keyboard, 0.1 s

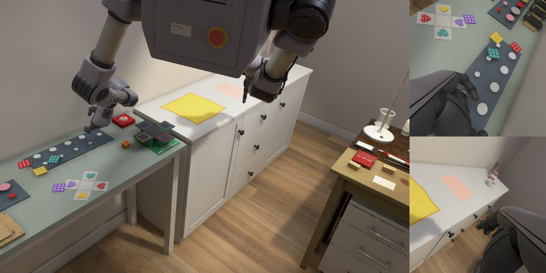R 270 677 1396, 0 100 0, 36 0 93, 96, tips 15 -12 123, 26 105 124, 5 106 125, -16 106 122, -40 102 103. L -433 780 1214, -68 59 44, -6 -64 77, 31, tips 15 -15 109, 24 -78 110, 5 -44 75, -11 -40 66, -27 -38 60. Base. Camera 872, 5 55 83, 100 -10 0

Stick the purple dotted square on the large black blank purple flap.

L> a13 f1 s2 k1 e5 j4
